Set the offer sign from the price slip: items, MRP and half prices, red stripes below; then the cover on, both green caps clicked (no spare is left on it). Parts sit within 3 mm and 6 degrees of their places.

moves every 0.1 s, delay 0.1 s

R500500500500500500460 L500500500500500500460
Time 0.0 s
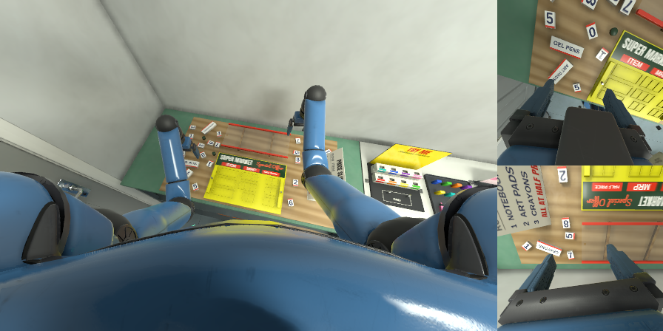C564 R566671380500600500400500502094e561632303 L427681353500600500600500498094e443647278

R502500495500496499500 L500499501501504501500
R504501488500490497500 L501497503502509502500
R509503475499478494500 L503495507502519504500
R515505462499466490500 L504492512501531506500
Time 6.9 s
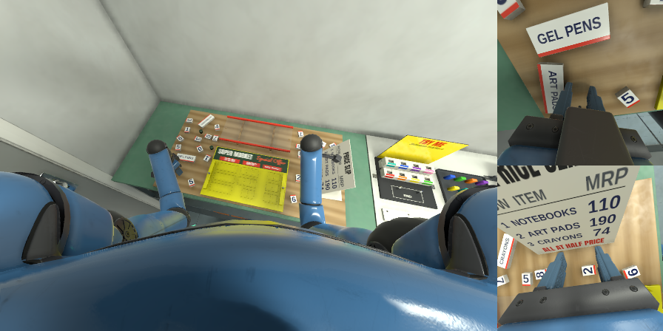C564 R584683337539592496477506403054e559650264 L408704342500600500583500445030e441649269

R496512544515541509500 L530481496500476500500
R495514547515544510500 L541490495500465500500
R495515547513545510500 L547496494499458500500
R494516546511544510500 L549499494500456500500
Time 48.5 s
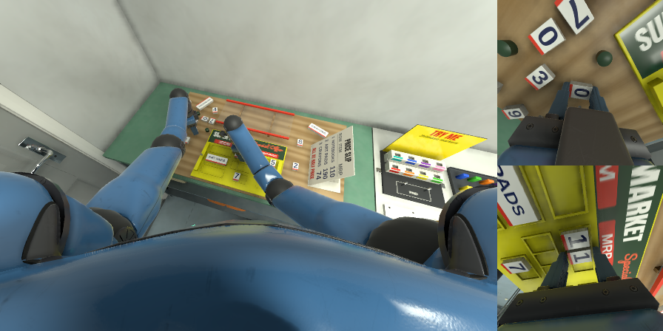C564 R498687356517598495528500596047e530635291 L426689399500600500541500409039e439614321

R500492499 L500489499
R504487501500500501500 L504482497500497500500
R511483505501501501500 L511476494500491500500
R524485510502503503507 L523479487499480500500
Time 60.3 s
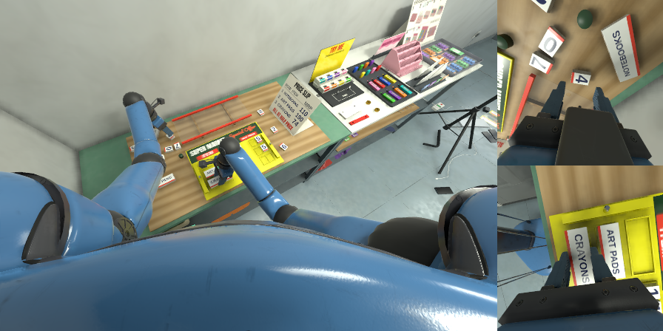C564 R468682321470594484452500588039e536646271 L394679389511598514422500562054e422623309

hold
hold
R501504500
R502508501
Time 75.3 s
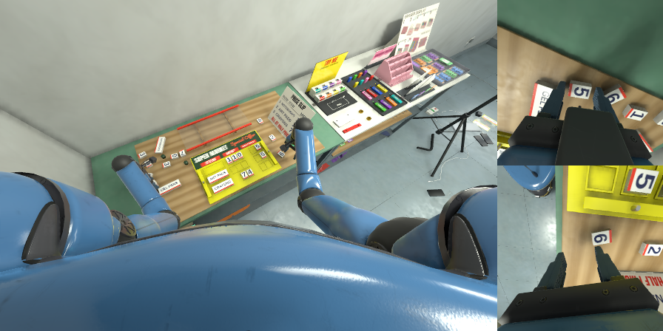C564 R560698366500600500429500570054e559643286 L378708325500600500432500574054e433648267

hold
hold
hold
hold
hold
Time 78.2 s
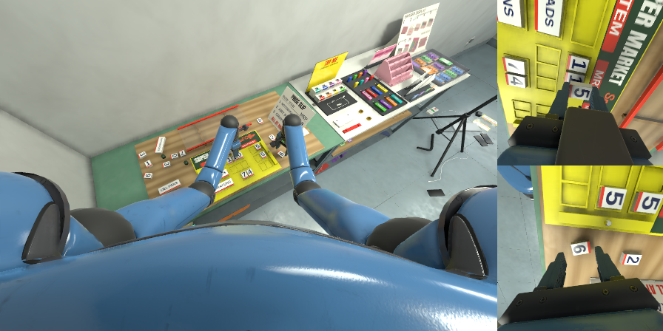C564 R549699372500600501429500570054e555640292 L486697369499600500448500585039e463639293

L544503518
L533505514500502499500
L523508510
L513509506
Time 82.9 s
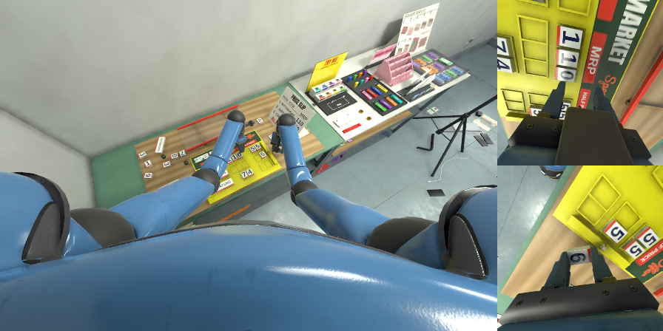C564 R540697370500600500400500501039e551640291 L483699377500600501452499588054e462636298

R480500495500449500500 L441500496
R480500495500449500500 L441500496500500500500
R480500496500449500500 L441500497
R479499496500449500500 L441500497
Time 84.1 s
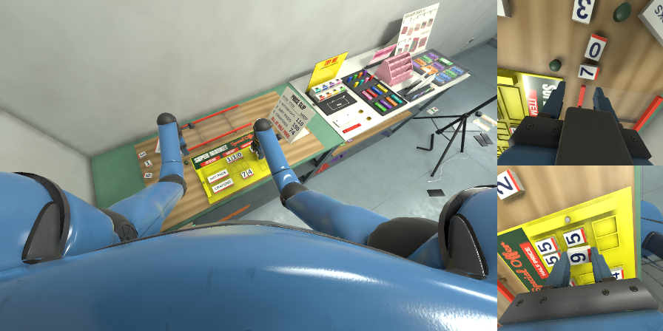C564 R517700365500600500544500410039e543640289 L411699373500600500454500589054e434637296

R499505500 L491499499
hold
hold
L500500500
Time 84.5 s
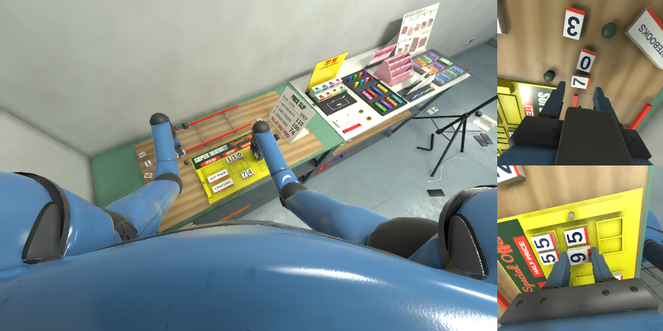C564 R516702365500600500548500412039e543639290 L407699372500600500454500589054e433636296

R500500499500499500500
hold
hold
R500503500 L500510500
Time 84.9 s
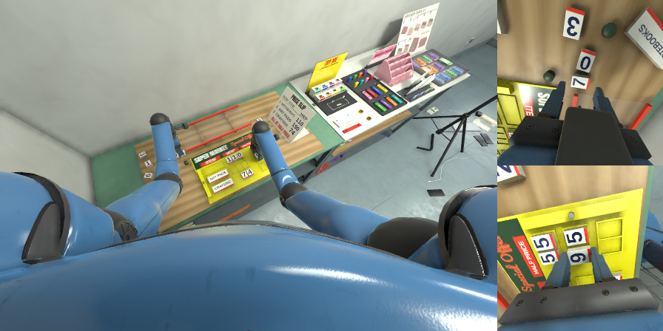C564 R516702365500600500548500412039e543640289 L407699372500600500454500589054e433636296

R500506499500499500500 L500520500500499500500
R500507499 L500522500
R500507500 L500517500
R500506500 L500510500
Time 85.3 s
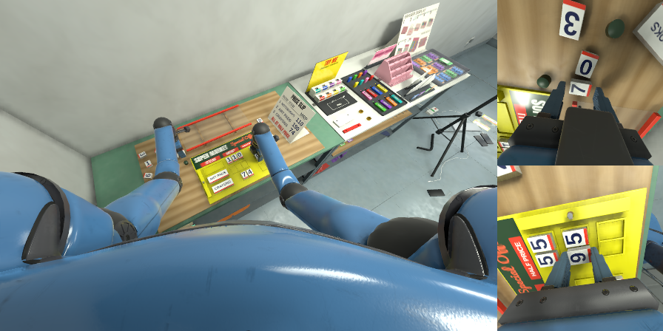C564 R516705365500600500549500413039e543639289 L407708372500600500453500588054e433635298

R500503500
hold
R500501500
hold
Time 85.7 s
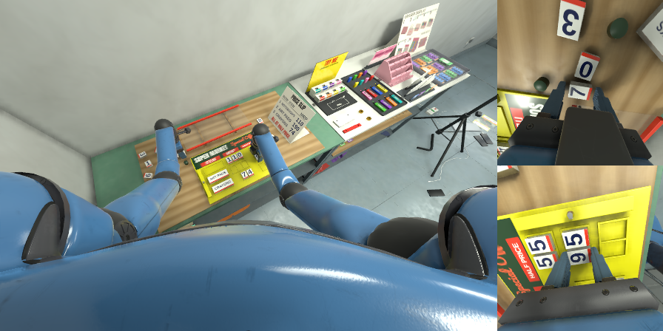C564 R516706365500600500549500413039e542639290 L407708373500600500453500588054e433635298

L500500499500500500476
hold
hold
hold
hold
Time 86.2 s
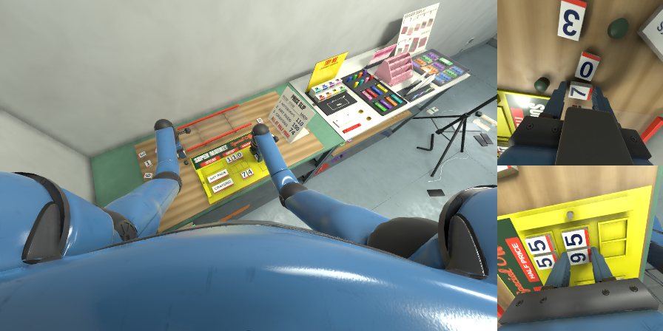C564 R516706365500600500549500413039e542639290 L407708372500600500453500588043e433635298

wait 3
R501500500500500500510
R501500500500500500508
hold
hold
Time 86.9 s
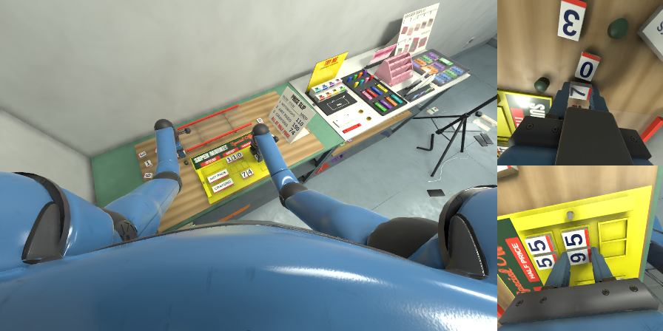C564 R516706365500600500549500413049e543639290 L407708372500600500453500588039e433635298

R500497500 L500496500
R500492499 L500489500
R503487496 L504482499500503500500
R509483491 L511476498500508500500
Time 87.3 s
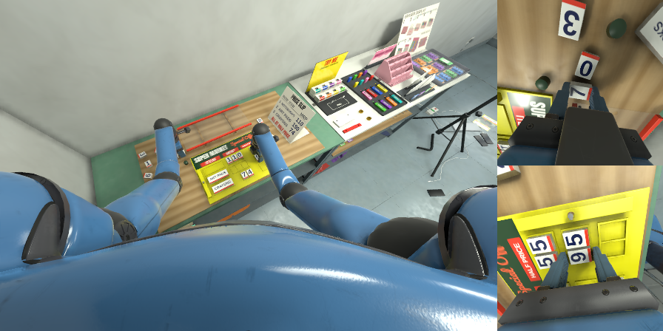C564 R516705365500600500549500413047e543639289 L407706372500600500453500588039e433636297

R521484483 L524478496500517500500
R534491471 L539486494499528500500
R544496462 L552494492499536500500
R550499458 L558497492500541500500
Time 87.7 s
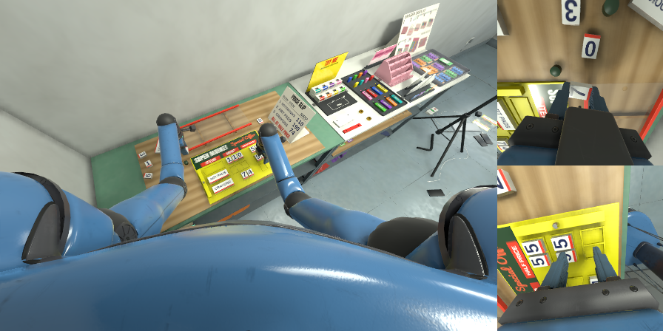C564 R525699357500600500549500413047e548645280 L417698371500600500478500597039e438639293

R551500457 L560499491500543500500
R549500458 L560500491500544500500
R543499463 L559500492500544499500
R535499469 L559500492499544499500
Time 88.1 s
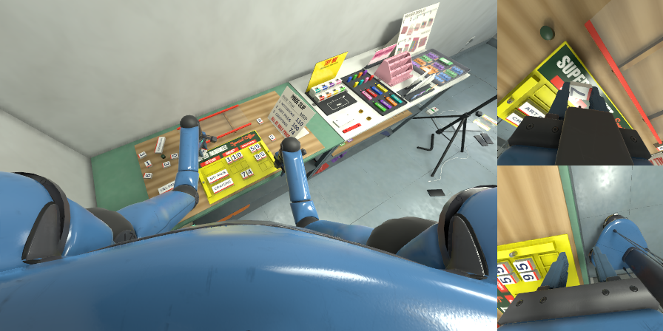C564 R546698339500600501549501413047e556651260 L443697368499600501542500591039e448643287

R526500478 L560500492499543500500
R517501486 L561501491500543500500
R509501493 L560501491500544499500
R504500497 L560500492500544499500
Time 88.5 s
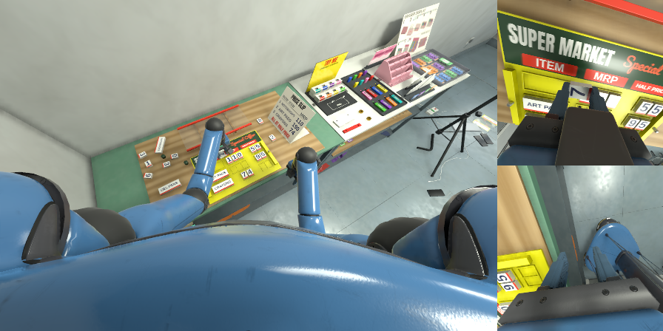C564 R559698329500600500549501413047e558652250 L470697364499600500589501545039e457644285

L560499492500543499500
L560499492500543500500
L560500491500544500500
L559500491500544499500
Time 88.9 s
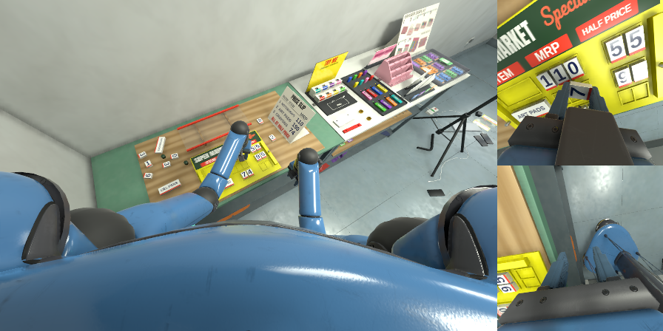C564 R560698328500600500549500413047e558652249 L500697360499600500596501471039e469641287

L555500492499540499500
L549501493500535500500
L540504494500529500500
L529508496500522499500
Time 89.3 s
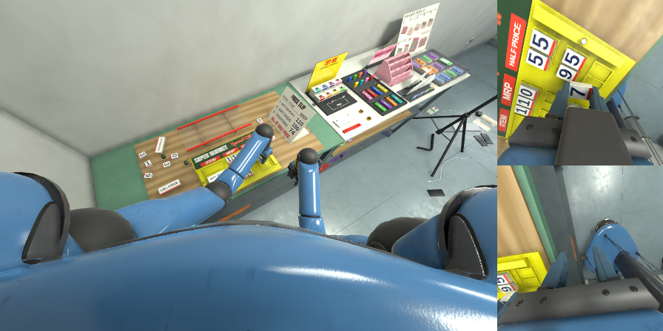C564 R559698328500600500549500413047e558652249 L524698356499600500564501423039e480636291

L519509498500514499500
L509508499500506500500
L503505499500502500500
hold
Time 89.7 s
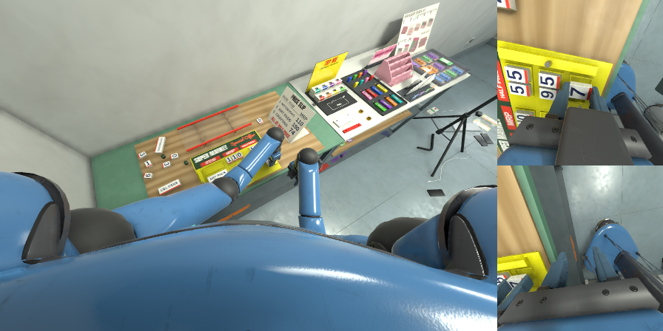C564 R560698328500600500549500413047e558652249 L531702356499600500549500413039e483633292

hold
hold
L500503500
L500506500500501499500
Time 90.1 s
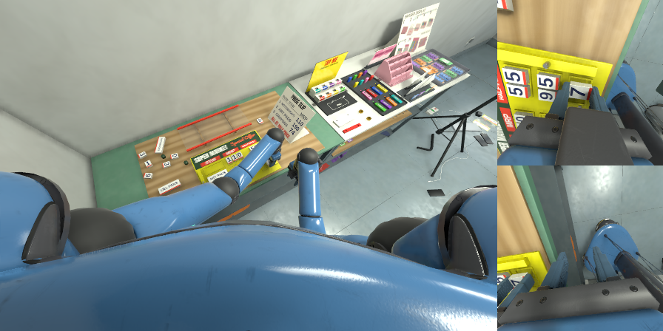C564 R560698328500600500549500413047e558652249 L531703356500600500549500413039e483633292

L500507500
L500507500
L500505500
L500503500
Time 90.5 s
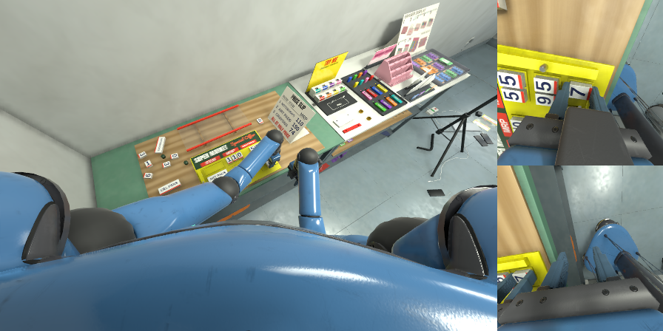C564 R560698328500600500549500413047e558652249 L531706356501600500548500412039e483633293

L500502499
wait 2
L500500500500500500510
L500500500500500500508
hold
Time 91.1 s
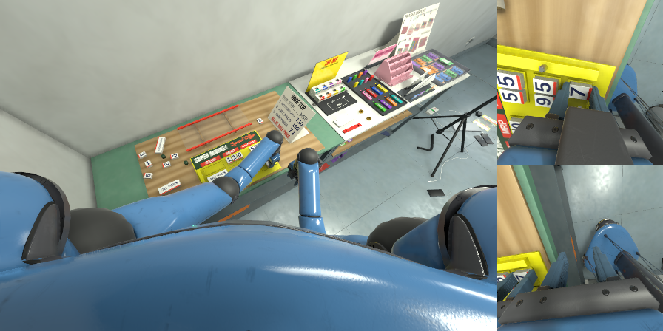C564 R560698328500600500549500413047e558652249 L531706356501600500548500412039e483633293

hold
L500497500
L500492500
L496487500501499500500
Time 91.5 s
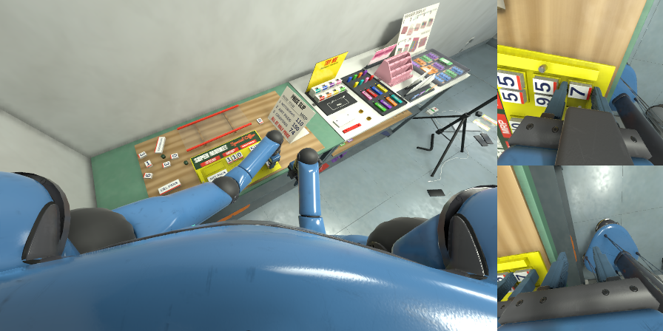C564 R560698328500600500549500413047e558652249 L531705356501600500548500412047e483633292

L488484501501498500500
L475486504501495500507
L461491508502492500500
L449496510503490500500
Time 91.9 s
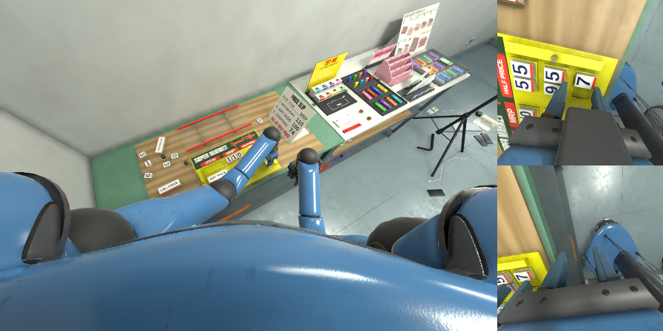C564 R559698328500600500549500413047e558652250 L523699357501600502553501415047e476638289

L441498511503489500500
L438499511504488500500
L439499511504488500500
L439499511504488500500
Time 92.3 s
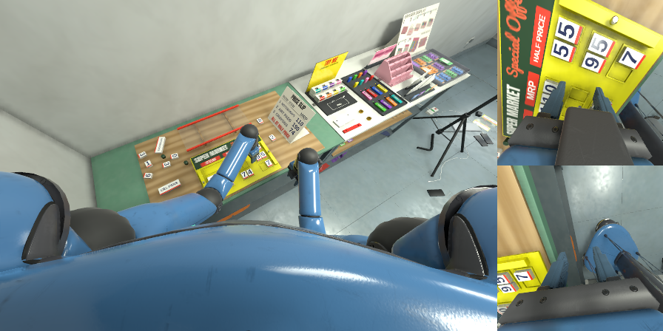C564 R560698328500600500549500413047e558652249 L497698362501600508567505426054e464644283

L439499512504488499500
L439499512504488499500
L439499511503488499500
L439499512504488499500
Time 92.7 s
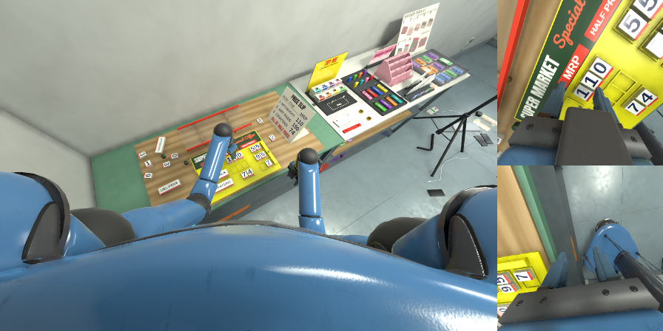C564 R560698328500600500549500413047e558652249 L470698367501599513579508439054e455646280

L439500512504488499500
L439499511504488499500
L439499512504488499500
L439499512504488498500
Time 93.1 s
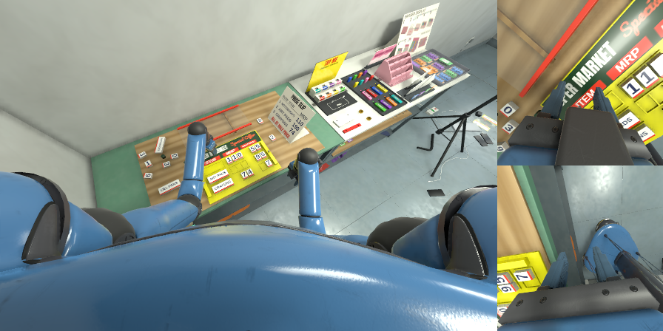C564 R560698328500600500549500413047e558652249 L443697372500598519589508456054e447646281

L439499512504488498500
L439499512504488498500
L439500511504489498500
L439500511504489498500
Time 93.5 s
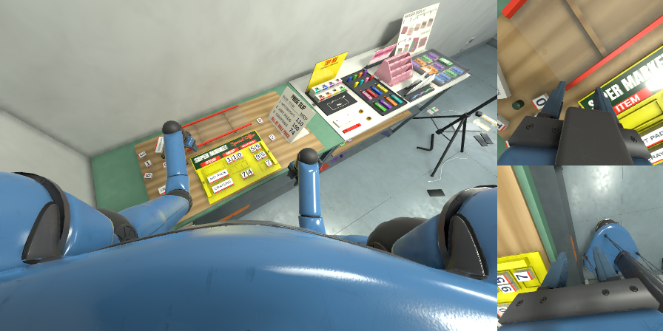C564 R560698328500600500549500413047e558652249 L415697377500597525596507473054e437643286

L439499512504488497500
L441499512504488497500
L443500510504489497500
L450500509503491498500
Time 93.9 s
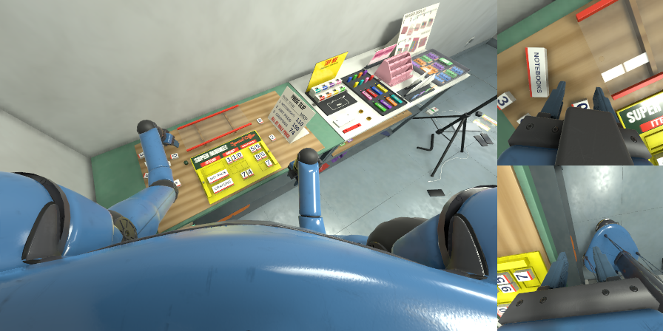C564 R560698328500600500549500413047e558652249 L389698382500595531599503490054e425635294

L460499508503493498500
L471499506502494499500
L482499503501496499500
L491499502
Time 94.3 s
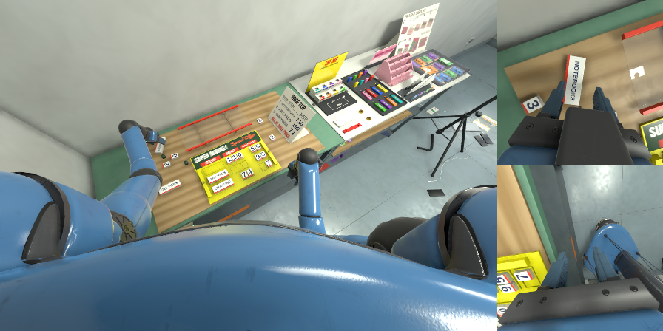C564 R560698328500600500549500413047e558652249 L372698384499594534600500501054e416628299

hold
hold
hold
L500510498500499500500
